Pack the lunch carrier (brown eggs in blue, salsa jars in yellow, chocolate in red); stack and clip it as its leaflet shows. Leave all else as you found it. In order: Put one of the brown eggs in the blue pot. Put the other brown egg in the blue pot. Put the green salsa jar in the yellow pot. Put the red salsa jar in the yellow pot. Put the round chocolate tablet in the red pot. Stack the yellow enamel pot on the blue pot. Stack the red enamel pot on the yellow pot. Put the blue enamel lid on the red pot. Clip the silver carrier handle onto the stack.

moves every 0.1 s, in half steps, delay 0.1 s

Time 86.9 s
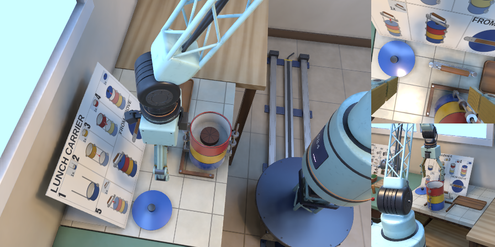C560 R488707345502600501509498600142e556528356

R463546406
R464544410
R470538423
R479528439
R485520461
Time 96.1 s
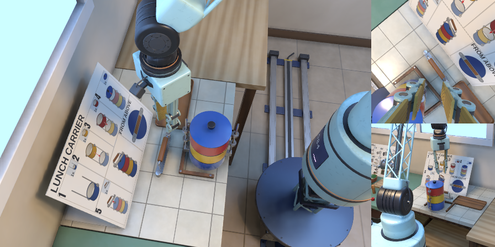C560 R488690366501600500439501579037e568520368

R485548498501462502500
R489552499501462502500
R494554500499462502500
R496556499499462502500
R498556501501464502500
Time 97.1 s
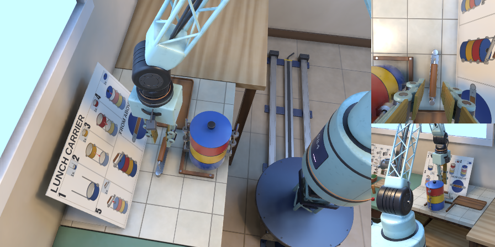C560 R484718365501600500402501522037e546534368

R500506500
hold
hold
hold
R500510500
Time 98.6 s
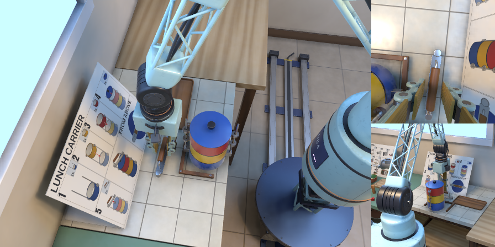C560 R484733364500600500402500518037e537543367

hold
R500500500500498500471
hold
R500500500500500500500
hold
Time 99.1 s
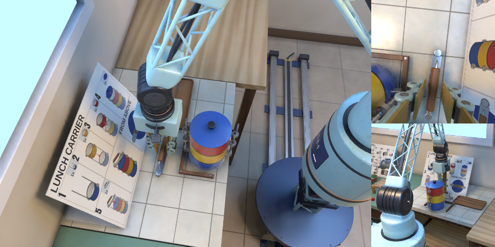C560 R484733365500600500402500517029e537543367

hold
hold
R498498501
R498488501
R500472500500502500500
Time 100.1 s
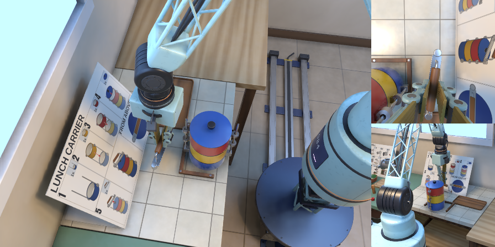C560 R484715365499600500405499531016e548533367

R500388500499536498500
R498388501499536498500
R502390499499536498500
R508404500499536498500
R516422500499538498500
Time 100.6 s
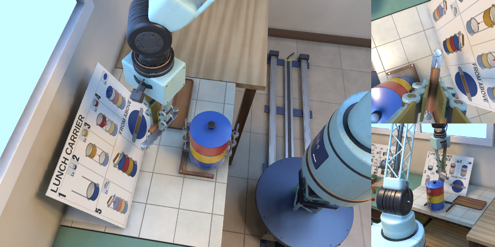C560 R484685365499600500420499560016e568520368

R527444501499538498500
R538460502499538498500
R546478502499538498500
R552490502499538498500
R554496501499538498500
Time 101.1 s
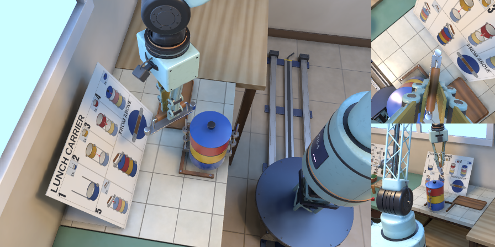C560 R495674365499600500448499586016e585512369

R556498501501538496500
R556500501501538496500
R556500501499538498500
R556500501499538498500
R559498502499538498500
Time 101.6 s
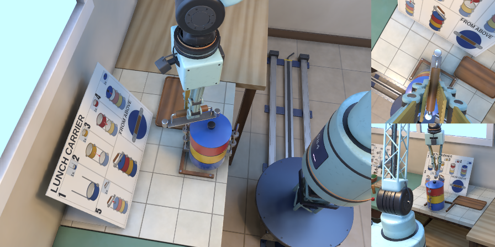C560 R509674365499600500481500598016e596508369

R554500501499538498500
R552500502499534498500
R540500501499526496500
R525500501499516496500
R510500499499508496500
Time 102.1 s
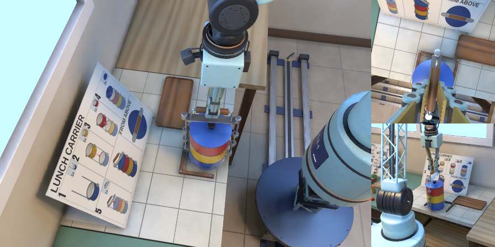C560 R521674366499600500507500600016e604505369

R502500499
hold
hold
R500500500
R500502500
R500506500
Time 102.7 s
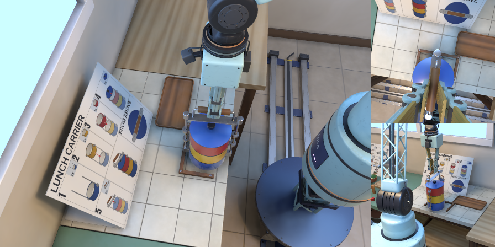C560 R521674366500600499509500600016e604505369

R500508500
R500510500
R500510500
R500510500501500502500
R500508500
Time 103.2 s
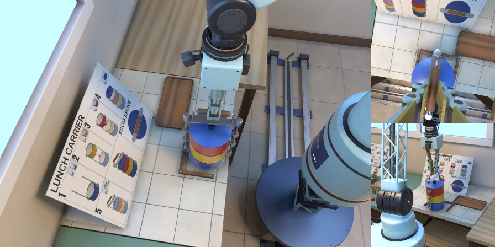C560 R521677366500600500509500600016e601506369

R502508499
R500510500
R500510500
R500508500
R500506500
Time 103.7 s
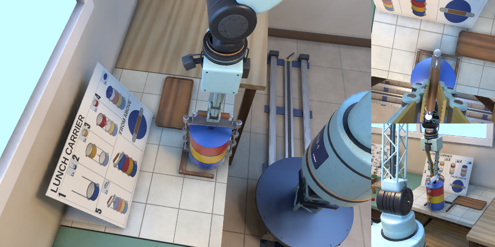C560 R521680366500600500509500600016e600506369

hold
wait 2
R500502500
R500508500
R500512500
R500514500
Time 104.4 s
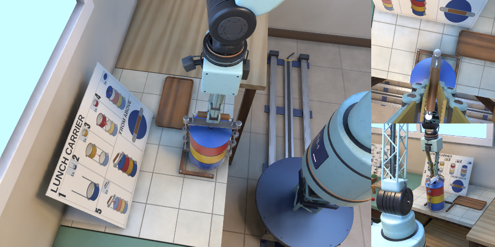C560 R521680366500600500509500600016e598507369

R500518500
R500520500
R500520500
R500518500
R500514500
R500508500
R500502500
R500496500
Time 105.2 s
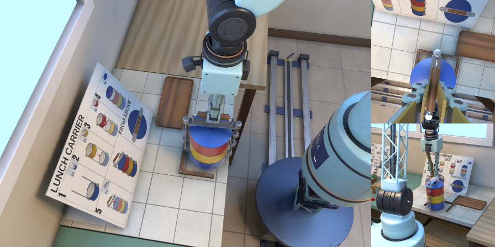C560 R521681366500600500509500600016e599507369

hold
R500494500
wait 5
R500500500
hold
hold
hold
R500500500500500500540
R500500500500500500540
R500500500500500500540
R500500500500500500540
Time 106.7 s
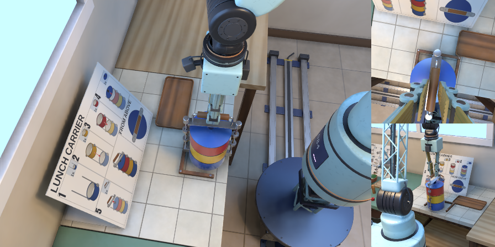C560 R521681366500600500509500600037e599507369

R500500500500500500534
hold
hold
hold
R500496500
R500486500
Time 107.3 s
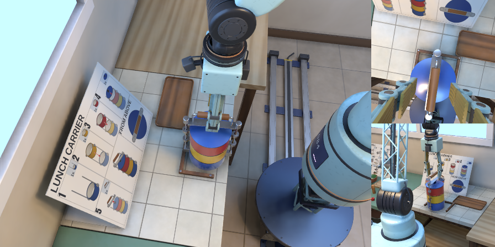C560 R521681366500600500509500600070e599507369

R496472501
R486456502
R474442503
R466434503
R462434504
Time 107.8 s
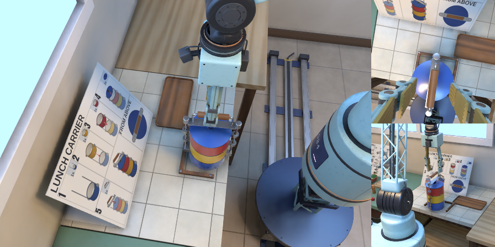C560 R518672366499600500509500600071e604505370

R464444504
R471456502
R482472501
R490484501
hold
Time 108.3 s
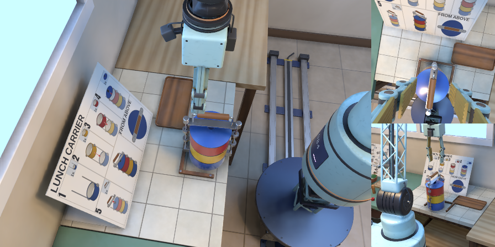C560 R510658367500600500509500600070e606504370

hold
hold
hold
hold
hold
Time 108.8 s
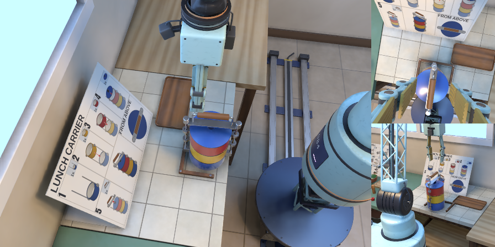C560 R510658367500600500509500600070e607504370

hold
hold
hold
hold
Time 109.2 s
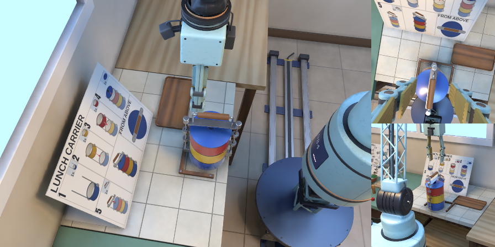C560 R510658367500600500509500600070e607504370

hold
hold
hold
hold
hold
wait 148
done
